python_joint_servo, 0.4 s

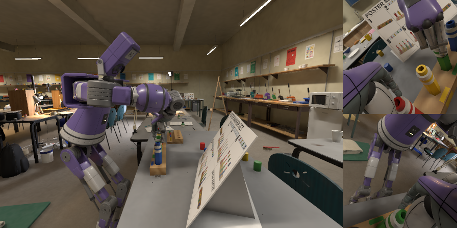R joints 114 46 -95 84 125 -93 -106, 454 -193 946, 0 1 -100, -79 61 1, 23, tips 15 20 124, 15 73 125, 6 44 74, -10 40 66. L joints 112 25 -95 127 46 -84 88, 422 -36 947, -1 -1 -100, -96 30 0, 23, tips 16 -20 125, 15 -73 126, 6 -44 74, -10 -40 66. Torso joints 424. Base. Camera 642 -903 1181, -17 97 -15, 99 17 -1
right.servo_j([1.993, 0.809, -1.658, 1.465, 2.187, -1.627, -1.853])
right.gripper.move(0.023)
right.move_thumb(0.015, 0.020, 0.124)
right.move_index(0.015, 0.073, 0.125)
right.move_middle(0.006, 0.044, 0.074)
right.move_ring(-0.010, 0.040, 0.066)
left.servo_j([1.953, 0.435, -1.655, 2.212, 0.798, -1.472, 1.535])
left.gripper.move(0.023)
left.move_thumb(0.016, -0.020, 0.125)
left.move_index(0.015, -0.073, 0.126)
left.move_middle(0.006, -0.044, 0.074)
left.move_ring(-0.010, -0.040, 0.066)
torso.move(0.424)
base.move(0.000, 0.000, 0.000)

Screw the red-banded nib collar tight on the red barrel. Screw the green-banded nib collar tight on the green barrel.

right.servo_j([2.033, 0.673, -1.715, 1.399, 2.112, -1.829, -2.202])
right.gripper.move(0.012)
right.move_thumb(0.015, 0.027, 0.124)
right.move_index(0.015, 0.064, 0.126)
left.servo_j([1.962, 0.261, -1.665, 2.131, 0.864, -1.794, 1.990])
left.gripper.move(0.013)
left.move_thumb(0.014, -0.024, 0.125)
left.move_index(0.015, -0.062, 0.126)
